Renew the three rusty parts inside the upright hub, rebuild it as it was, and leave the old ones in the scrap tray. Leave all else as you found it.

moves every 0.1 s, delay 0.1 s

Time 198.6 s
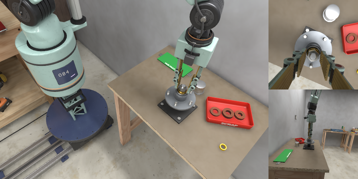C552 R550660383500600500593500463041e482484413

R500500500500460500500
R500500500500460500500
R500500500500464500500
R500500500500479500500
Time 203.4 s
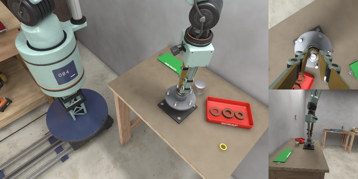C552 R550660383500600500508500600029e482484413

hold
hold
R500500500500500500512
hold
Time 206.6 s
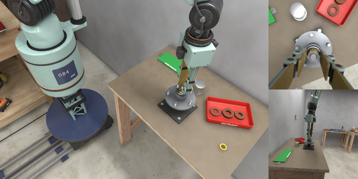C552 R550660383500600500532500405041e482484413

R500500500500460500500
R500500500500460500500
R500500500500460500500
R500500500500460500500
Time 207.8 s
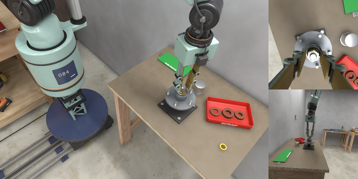C552 R550660383500600500594500535041e482484413

R500500500500500500460
hold
hold
hold
hold
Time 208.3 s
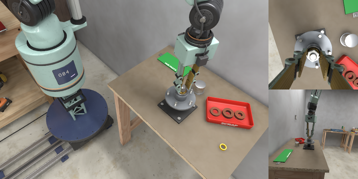C552 R550660383500600500594500535030e482484413

hold
R500500500500503500500
R500500500500517500500
R500500500500533500500
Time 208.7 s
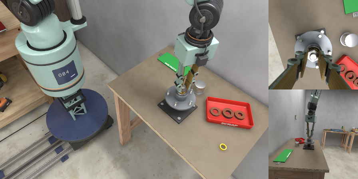C552 R550660383500600500595500530029e482484413

R500500500500540500500
R500500500500540500500
R500500500500540500500
R500500500500540500500
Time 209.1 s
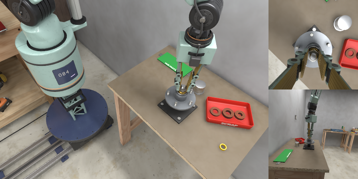C552 R550660383500600500596500471029e482484413

R500500500500540500500
R500500500500540500500
R500500500500541500500
R500500500500541500500
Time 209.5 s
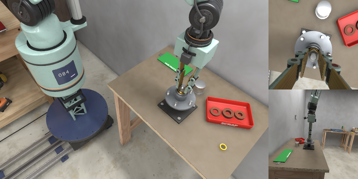C552 R550660383500600500561500421029e482484413

R500500500500540500500
R500500500500540500500
R500500500500540500500
R500500500500540500500
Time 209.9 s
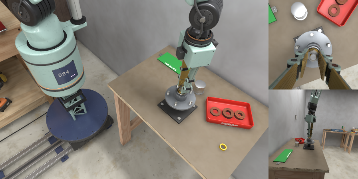C552 R550660383500600500504500400029e482484413

R500500500500540500500
R500500500500541500500
R500500500500540500500
R500500500500540500500
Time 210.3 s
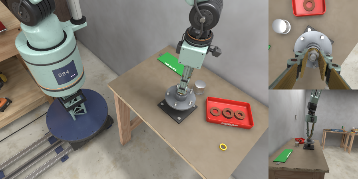C552 R550660383500600500445500417029e482484413

R500500500500540500500
R500500500500541500500
R500500500500541500500
R500500500500540500500
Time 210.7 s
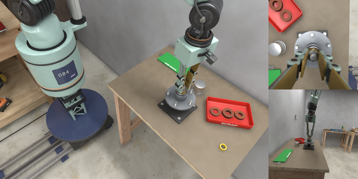C552 R550660383500600500407500464029e482484413

R500500500500540500500
R500500500500540500500
R500500501500540500500
R500500501500540500500
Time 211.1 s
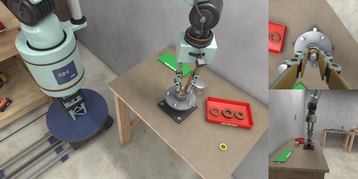C552 R550660383500600500403500525029e482484413

R500500500500540500500
R500500500500540500500
R500500500500541500500
R501500500500541500500
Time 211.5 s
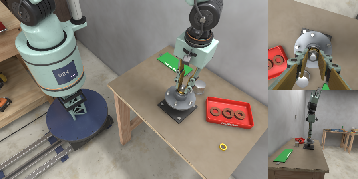C552 R550660383500600500435500576029e482484413

R501500500500540500500
R501500500500540500500
R501500500500540500500
R501500500500535500500
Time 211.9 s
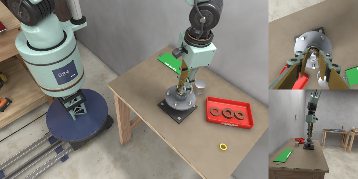C552 R550660383500600500492500600029e482484413

R501500500500520500500
hold
hold
R501500500500500500512
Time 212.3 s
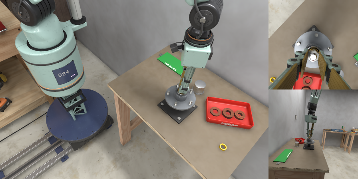C552 R550660383500600500517500598029e482484413

hold
hold
R500500500
R499500500500499500500
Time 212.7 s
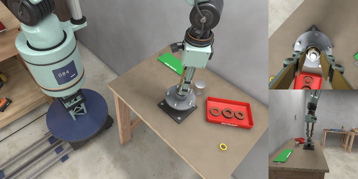C552 R550660383500600500518500598041e482484413

R500500500500487500500
R500500500500471500500
R500500500500463500500
R500500500500461500500
